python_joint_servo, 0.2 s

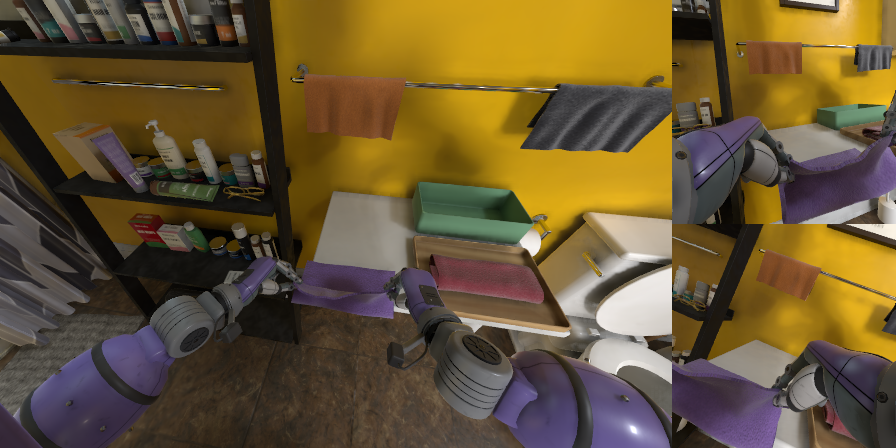R joints 57 50 -72 135 -17 -67 90, 436 -69 88, 38 27 -88, 92 1 40, 0, tips 17 40 125, 26 52 126, 4 46 125, -10 43 56. L joints 7 42 -9 126 33 -24 35, 431 153 73, 34 -56 -76, -92 -1 -40, 0, tips 16 -40 126, 26 -49 125, 8 -48 125, -10 -43 55. Torso joints 411. Base. Head 9 45. Camera 174 13 535, 70 11 -70, 16 -99 0
right.servo_j([0.991, 0.876, -1.265, 2.351, -0.293, -1.177, 1.579])
right.gripper.move(0.000)
right.move_thumb(0.017, 0.040, 0.125)
right.move_index(0.026, 0.052, 0.126)
right.move_middle(0.004, 0.046, 0.125)
right.move_ring(-0.010, 0.043, 0.056)
left.servo_j([0.120, 0.736, -0.153, 2.192, 0.581, -0.413, 0.607])
left.gripper.move(0.000)
left.move_thumb(0.016, -0.040, 0.126)
left.move_index(0.026, -0.049, 0.125)
left.move_middle(0.008, -0.048, 0.125)
left.move_ring(-0.010, -0.043, 0.055)
torso.move(0.411)
base.move(0.000, 0.000, 0.000)
head.move(0.161, 0.779)

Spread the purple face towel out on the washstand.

right.servo_j([1.046, 0.840, -1.247, 2.290, -0.157, -1.183, 1.530])
right.move_thumb(0.017, 0.062, 0.116)
right.move_index(0.021, 0.040, 0.122)
right.move_middle(0.005, 0.038, 0.120)
right.move_ring(-0.010, 0.043, 0.057)
left.servo_j([0.213, 0.749, -0.196, 2.146, 0.626, -0.494, 0.629])
left.move_thumb(0.017, -0.063, 0.117)
left.move_index(0.021, -0.038, 0.121)
left.move_middle(0.005, -0.039, 0.120)
head.move(0.163, 0.779)
